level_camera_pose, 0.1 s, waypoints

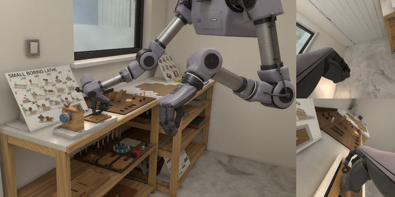R -250 466 1410, -1 100 0, 49 0 87, 14, tips 15 25 108, 22 64 110, 5 44 67, -12 41 59, -27 39 53. L 81 280 728, 8 99 -14, 97 -4 26, 0, tips 14 -41 124, 21 -51 125, 5 -50 125, -11 -51 122, -29 -52 109. Base. Camera 493, 1 25 97, 100 -4 0
R437616603499600500549500587014t500500500i500500500m500500500r500500500l500500500 L520570432508599486597496526000t500500500i500500500m500500500r500500500l500500500 B500500500

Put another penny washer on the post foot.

R437610603500600501549499587007t501505499i500496498m500499502r500500503l500500502 Lt500498498i500501499m500501500
